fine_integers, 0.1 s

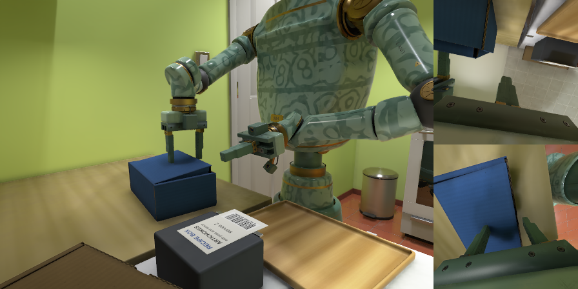R 485 25 105, 2 0 -100, -100 -5 -2, 70. L 453 187 136, 98 5 -17, -5 100 1, 0. Base. Camera 743 677 279, -47 -86 -20, -88 48 -3
48524,2480,10530,-22650,21539,-265,6995,45294,18701,13614,-356,17440,510,0,0,0,0

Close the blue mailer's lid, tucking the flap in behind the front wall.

48534,2445,9718,-22967,21809,376,7036,43786,20958,15466,-372,17393,548,23,-1,-4,-2
